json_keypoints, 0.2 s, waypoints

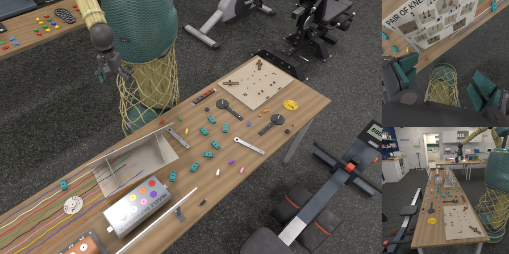R 622 137 425, 0 0 -100, 0 -100 0, 112. Base. Camera 1407 644 1232, -60 -13 -79, -21 98 0
{"arm": {"points": [622.1, 136.5, 544.8, 622.0, 202.6, 424.8, 622.0, 70.7, 424.7]}, "base": [0.0, 0.0, 0.000]}

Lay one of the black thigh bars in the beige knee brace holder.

{"arm": {"points": [621.3, 137.0, 545.0, 621.3, 202.9, 425.1, 621.3, 71.0, 425.0]}, "base": [0.1, 0.0, 0.096]}
